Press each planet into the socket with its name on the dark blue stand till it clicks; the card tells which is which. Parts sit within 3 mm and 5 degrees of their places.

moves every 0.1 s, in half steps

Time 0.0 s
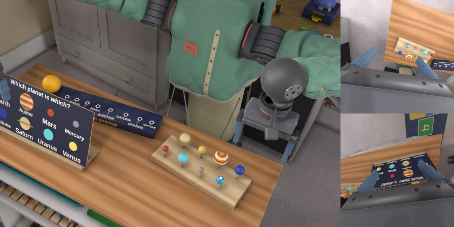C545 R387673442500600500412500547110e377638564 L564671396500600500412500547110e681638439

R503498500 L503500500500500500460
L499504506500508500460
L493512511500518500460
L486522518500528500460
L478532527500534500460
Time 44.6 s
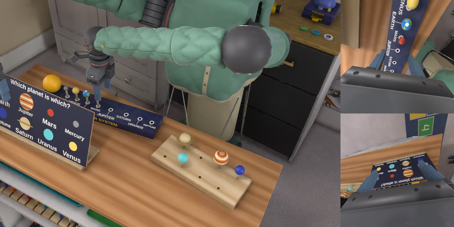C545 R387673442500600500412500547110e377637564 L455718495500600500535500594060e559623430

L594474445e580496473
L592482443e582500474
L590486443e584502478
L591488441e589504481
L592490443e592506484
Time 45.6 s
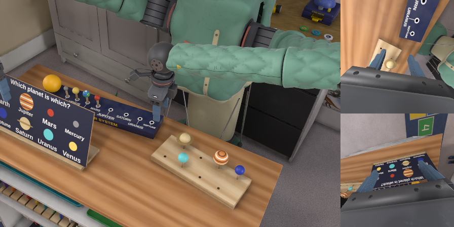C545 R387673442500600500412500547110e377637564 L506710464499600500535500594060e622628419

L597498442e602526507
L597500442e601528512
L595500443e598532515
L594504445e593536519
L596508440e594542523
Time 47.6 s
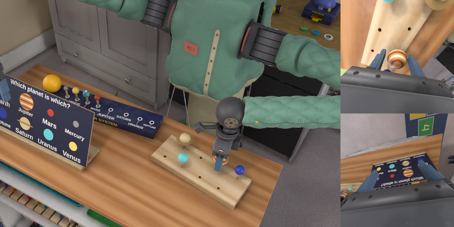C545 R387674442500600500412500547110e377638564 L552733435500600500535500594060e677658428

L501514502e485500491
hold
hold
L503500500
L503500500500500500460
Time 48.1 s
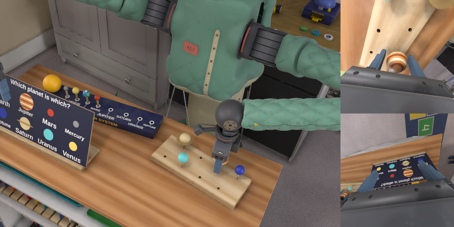C545 R387673442500600500412500547110e377638564 L552735435500600500535500594060e677659427

L503500500500500500460
L503500500500500500460
L503500500500500500490
L503496500500500500490
L503476500500500500490
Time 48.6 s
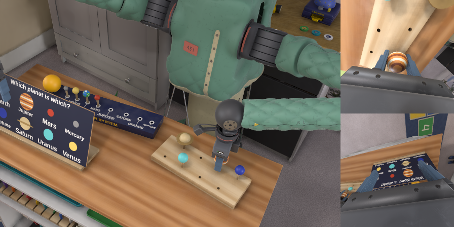C545 R387673442500600500412500547110e377638564 L552734435500600500535500594044e677659427

L498452501
L477434506e467454493
L451428513e438438482
L429438520e412434472
L419454526e400440469
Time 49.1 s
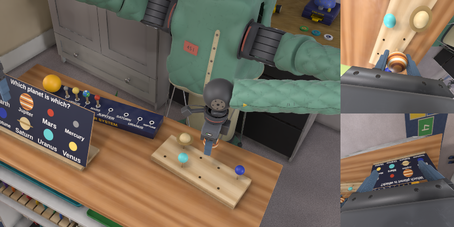C545 R386673442500600500412500547110e377638564 L540718438501600500535500594044e667648425

L412464533e387442469
L412472536e385444473
L411476542e383448477
L413480545e382454483
L413484548e378458486
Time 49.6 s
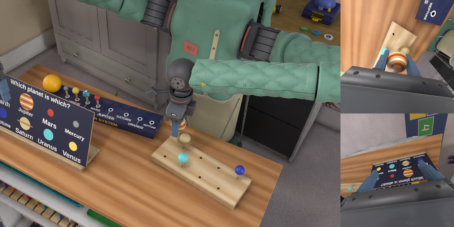C545 R387674442500600500412500547110e377638564 L514711449501600500535500594044e639635419

L413488548e377460492
L415492551e378466496
L416494555e374470502
L419498558e377474505
L420500560e376476510
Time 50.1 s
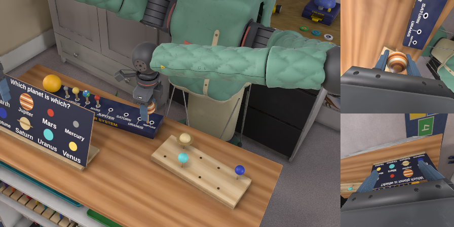C545 R387674442500600500412500547110e377638564 L490709464501600500535500594044e609627419

L421504564e379478514
L425508566e377484518
L426514568e378490522
L431518567e380494525
L433524570e380498528
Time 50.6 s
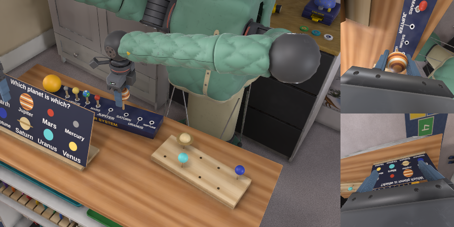C545 R386673442500600500412500547110e377637564 L469713482501600500535500594044e580623423

L439530571e382504531
L450536562e397510530
L462540552e411512526
L480534533e435514518
L494524515e457512510
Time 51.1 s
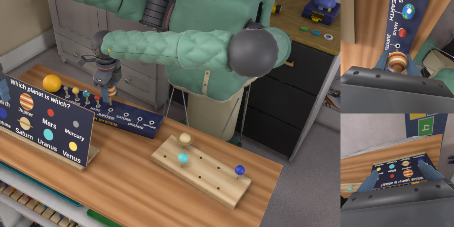C545 R386674442500600500412500547110e377637564 L458722496501600500535500594044e559624429

hold
L504502502
hold
hold
L500516500
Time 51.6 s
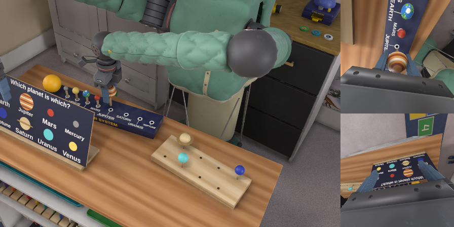C545 R387673442500600500412500547110e377637564 L458724496500600500535500594044e558625429

L500532500
L501534502
L503528500
L503526500e472510507
L504526502
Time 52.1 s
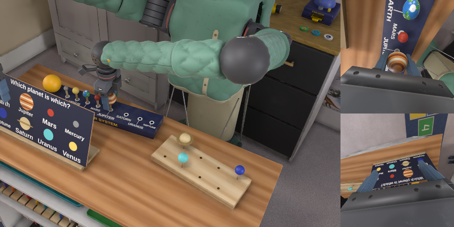C545 R386674442500600500412500547110e377637564 L457733496501600500535500594044e555629428

L504524502
L506528501
L504530502
L504530502
hold
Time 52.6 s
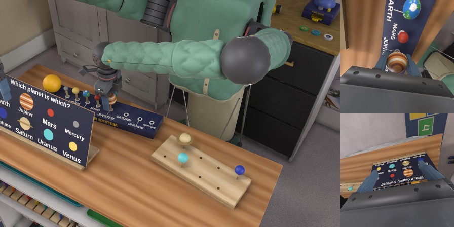C545 R387673442500600500412500547110e377637564 L458733496500600500535500594044e554629428

hold
L504512502
L504498502
L504496502
hold
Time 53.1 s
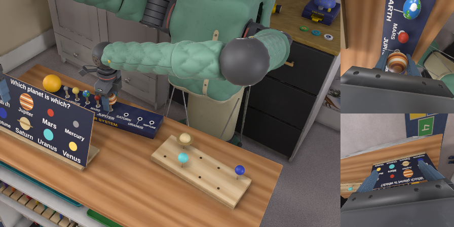C545 R386674442500600500412500547110e377638564 L458733496500600500535500594044e554630428

hold
hold
L504496502500500500526
hold
hold
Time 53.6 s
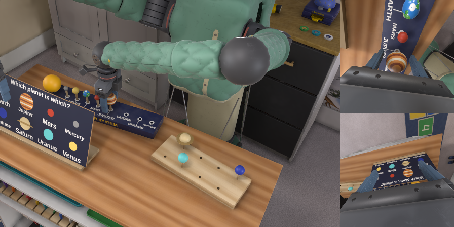C545 R387673442500600500412500547110e377637564 L458733496500600499535500594070e555629428

hold
L503496500
L503480500e486492511
L502458499e495480514
L506428498e510472513
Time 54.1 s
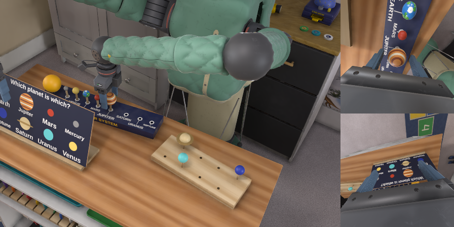C545 R386674442500600500412500547110e377637564 L458728496500600500535500594070e556627429

L518412494e523468510
L544424476e548474496
L572446456e570484483
L586468448e580496478
L591482444e584502478
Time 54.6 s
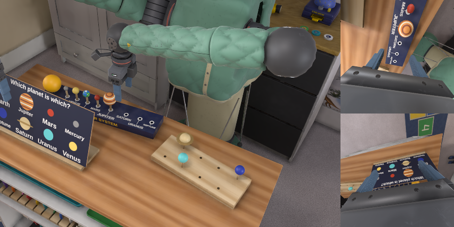C545 R387673442500600500412500547110e377637564 L471710488500600500535500594070e578620425

L591492444e585508479
L588494444e588508482
L588498444e589512484
L591502444e591516487
L595508443e594522490
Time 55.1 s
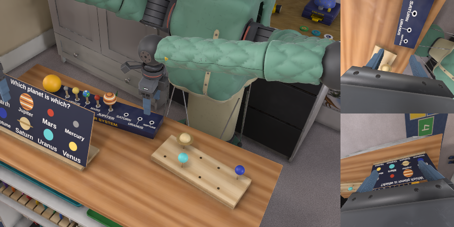C545 R386674442500600500412500547110e377637564 L496709472500600500535500594070e609624420

L592510446e592524494
L589514445e589528497
L586522448e586532499
L575532454e570534499
L560538463500502500500e550530499
